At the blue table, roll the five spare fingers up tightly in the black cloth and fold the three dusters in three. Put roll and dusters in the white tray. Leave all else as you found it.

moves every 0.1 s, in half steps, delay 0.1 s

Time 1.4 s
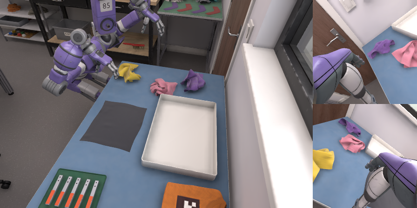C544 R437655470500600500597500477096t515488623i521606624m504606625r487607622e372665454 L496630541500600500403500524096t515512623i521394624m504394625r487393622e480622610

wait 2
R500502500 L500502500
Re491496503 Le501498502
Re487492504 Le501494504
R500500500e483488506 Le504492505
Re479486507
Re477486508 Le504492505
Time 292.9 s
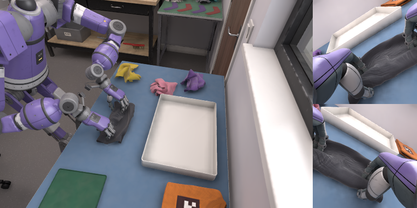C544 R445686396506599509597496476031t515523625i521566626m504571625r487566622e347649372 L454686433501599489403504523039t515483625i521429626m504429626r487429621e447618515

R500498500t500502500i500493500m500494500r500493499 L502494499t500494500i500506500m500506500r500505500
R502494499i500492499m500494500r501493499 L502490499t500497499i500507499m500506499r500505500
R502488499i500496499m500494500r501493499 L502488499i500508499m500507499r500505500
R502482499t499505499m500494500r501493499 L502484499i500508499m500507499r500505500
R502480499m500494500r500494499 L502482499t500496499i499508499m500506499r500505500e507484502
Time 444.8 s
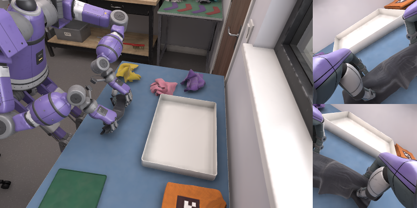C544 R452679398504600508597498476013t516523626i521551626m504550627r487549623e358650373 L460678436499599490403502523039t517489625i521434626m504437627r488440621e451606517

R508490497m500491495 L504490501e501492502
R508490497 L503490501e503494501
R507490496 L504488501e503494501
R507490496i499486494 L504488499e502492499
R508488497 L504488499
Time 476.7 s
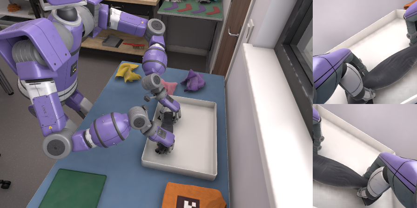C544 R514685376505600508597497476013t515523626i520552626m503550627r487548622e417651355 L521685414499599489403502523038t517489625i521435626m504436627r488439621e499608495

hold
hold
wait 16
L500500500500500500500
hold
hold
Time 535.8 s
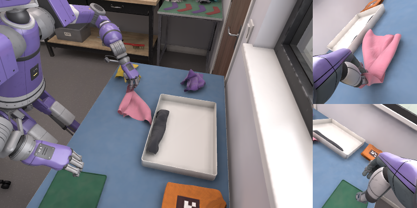C544 R435640328501599514600500494046t515516625i521577626m504577625r488578622e342620319 L468680472500600500427500568000t512454623i522449626m501449625r488453622e412609550

L501506508502492499500
hold
hold
hold
hold
R503502509500498500500
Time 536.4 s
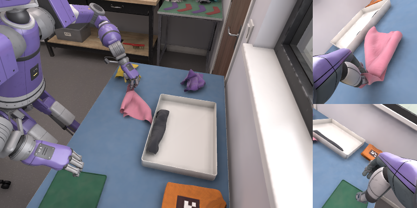C544 R435640328501599514600500494046t515516625i521577626m504577625r488578622e342620319 L468681474500600501422500563000t512453623i522449626m501449625r488453622e411609550

R505506522500496500500t500501500i500499500m500499500r500499500
R509510541498492501500
R516514560498488501500r500498500
R519518578497486499500t500501500m500499500
R522520585497484499500i500499500
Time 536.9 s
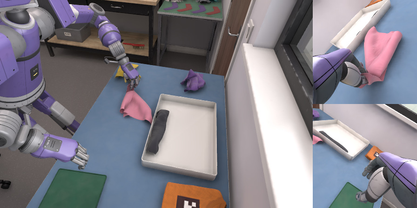C544 R437642336499599513600501500045t515517625i521576626m504577625r488577622e344618317 L467681474500600501422500563000t512453623i522449626m501449625r488453622e412609550

R524524591497480499500t500505499i500497499m500498499e545496489
R523524589497480499500t500501500i500499500m500499500r500499500e555520501
R524526591497478499500e562544515
R524526591497478499500t500499500m500501500r500499500e566556527 L500500500498500501500
R523528589497478499500t500501500i500499500m500499500e566560533
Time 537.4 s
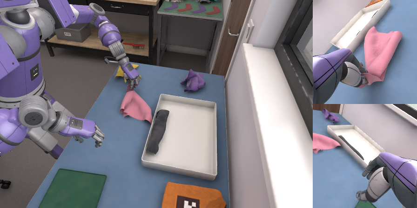C544 R443648359498599510599500517041t515519624i521575625m504575625r488576622e356621317 L468681474501600501422500563000t512453623i522449626m501449625r488453622e412609550

R521530588497478499500t500501500i500499500m499500500r500499500
R521530588497476499500t500505500i500497500m500498500
R523530587497474499500t500501500i500499500r500499500
R523532587495474497500t500505500i500497500
R523534587495474497500t500499500i501500500m500499500r500499500
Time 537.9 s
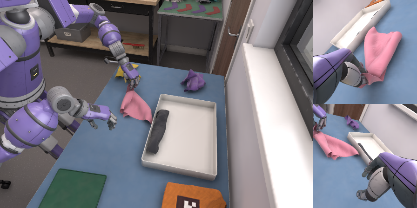C544 R449656383497600506593500538037t515522624i521573625m504574625r488574622e374635327 L467681474500600500422500563000t512453623i522449626m501449625r488453622e411609550

R521532582497474497500
R520532573497476497500i500501500
R518528566497478497500
R515524558497482497500
R513520544499486496500
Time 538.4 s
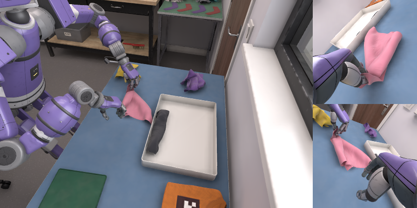C544 R455665404498600502581500558037t515521624i521573625m504573625r488574622e387643340 L467681474500600500422500563000t512453623i522449626m501449625r488453622e411609550

R509516535499488498500
R505510522499492498500
R503506514499494498500
hold
hold
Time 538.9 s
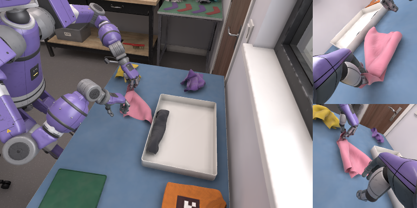C544 R457668412500600500575500566037t515521624i521573625m504573625r488574622e391645345 L467681474500600500422500563000t512453623i522449626m501449625r488453622e411609550

R500500500
hold
Rt500501500i500499500r500499500
R500502500m500499500
R501504502500498500500m500501500
R502506506499496503500m500499500
R501506508499492503500m500501500r500499500
